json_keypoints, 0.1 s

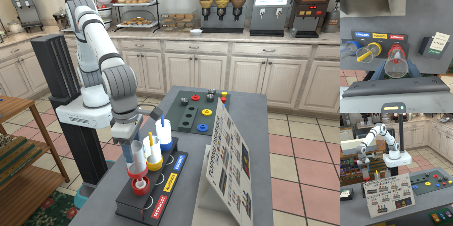R 519 -421 263, 0 1 -100, 14 -99 -1, 57. Base. Camera 799 -819 690, -31 78 -54, 94 33 -6
{"arm": {"points": [519.8, -422.0, 382.6, 514.2, -382.6, 263.0, 524.8, -459.0, 262.2]}, "base": [0.0, 0.0, 0.000]}

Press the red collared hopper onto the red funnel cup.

{"arm": {"points": [519.2, -421.2, 367.5, 514.4, -386.5, 247.8, 523.8, -453.8, 247.2]}, "base": [0.1, 0.0, 0.000]}
